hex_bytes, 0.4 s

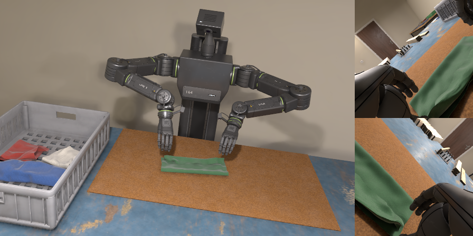R 33 739 1330, 0 100 -1, 13 -1 -99, 41, tips 13 12 104, 17 66 106, 3 65 105, -10 66 102, -23 68 92. L 269 744 1339, -15 95 -28, 31 32 90, 40, tips 13 -13 104, 18 -65 105, 4 -66 106, -10 -66 102, -23 -67 92. Base. Camera 807, 4 41 91, 99 -10 0

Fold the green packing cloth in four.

7E988A80D9F57F38477F080080080080080080080080080080080080080080080081A7F57F75D877E750806800800800800800800800800800800800800800800800800800800
